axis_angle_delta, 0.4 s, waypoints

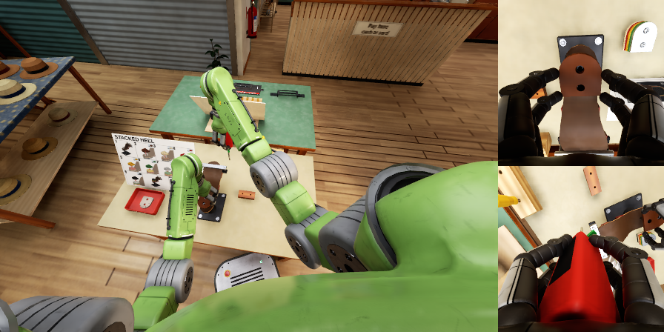R 572 -63 331, 0 0 -100, -68 73 0, 20, tips 20 -18 146, 18 18 145, -18 17 145, -18 -18 145. L 428 87 163, 0 0 -100, 48 88 -1, 54, tips 18 34 146, 18 -37 146, -18 -35 146, -18 36 146. Base. Camera 102 -20 861, 52 -16 -84, -28 -96 0

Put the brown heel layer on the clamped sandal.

right position: 0.0 0.0 0.1; gripper: 0.5; thumb: -0.1 2.1 -1.0; index: 0.0 -3.3 -1.8; middle: 0.0 -3.2 -1.7; ring: 0.0 3.1 -1.6
left position: 0.0 0.0 -1.0; gripper: 4.0; thumb: 0.0 -0.5 -0.1; index: 0.0 0.6 -0.1; middle: 0.0 0.6 -0.1; ring: 0.0 -0.6 -0.1
base: 0.0 0.0 0.0
